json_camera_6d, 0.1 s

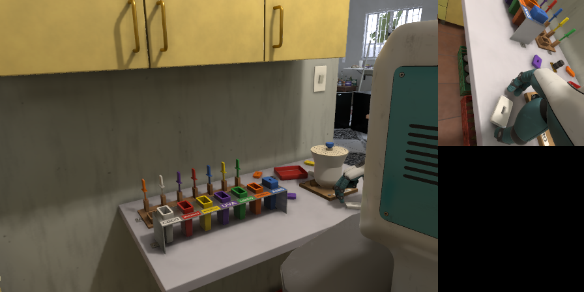R 448 175 1058, 1 96 28, -99 -3 15, 65, tips 15 6 124, 23 87 125, 6 86 125, -10 40 66, -21 40 59. Base. Camera 517, -3 -96 -28
{"arm": {"position": [0.448, 0.175, 1.058], "rotation": [-0.152, 0.283, -0.947, -0.988, -0.030, 0.149], "gripper": 0.065, "thumb": [0.015, 0.006, 0.124], "index": [0.023, 0.087, 0.125], "middle": [0.006, 0.086, 0.125], "ring": [-0.010, 0.040, 0.066], "little": [-0.021, 0.040, 0.059]}, "base": [0.000, 0.000, 0.000]}

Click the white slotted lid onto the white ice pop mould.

{"arm": {"position": [0.449, 0.190, 1.062], "rotation": [-0.142, 0.284, -0.948, -0.990, -0.027, 0.140], "gripper": 0.057, "thumb": [0.015, 0.011, 0.124], "index": [0.024, 0.082, 0.125], "middle": [0.006, 0.081, 0.125], "ring": [-0.010, 0.040, 0.065], "little": [-0.021, 0.040, 0.059]}, "base": [0.000, 0.000, 0.000]}
